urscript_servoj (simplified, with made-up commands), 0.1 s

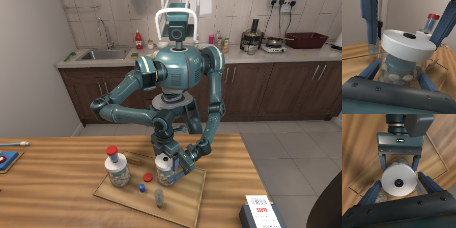R joints 80 51 -74 95 -96 99 -69, 490 -274 135, 0 -1 -100, 93 37 0, 98. L joints 41 -15 -48 52 -89 39 -73, 490 -280 63, 11 -97 -20, -99 -11 0, 89. Torso joints 356. Base. Camera 933 -418 705, -75 30 -59, 39 92 -3
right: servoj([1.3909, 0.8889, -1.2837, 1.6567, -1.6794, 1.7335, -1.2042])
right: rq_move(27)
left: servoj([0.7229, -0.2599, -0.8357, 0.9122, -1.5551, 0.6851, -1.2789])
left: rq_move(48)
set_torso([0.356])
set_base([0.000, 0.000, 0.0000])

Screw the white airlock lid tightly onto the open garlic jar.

right: servoj([1.3971, 0.8894, -1.2922, 1.6589, -1.6798, 1.7314, -1.6195])
left: servoj([0.7236, -0.2594, -0.8361, 0.9132, -1.5546, 0.6862, -1.2752])
left: rq_move(60)
set_base([0.000, 0.000, -0.0001])
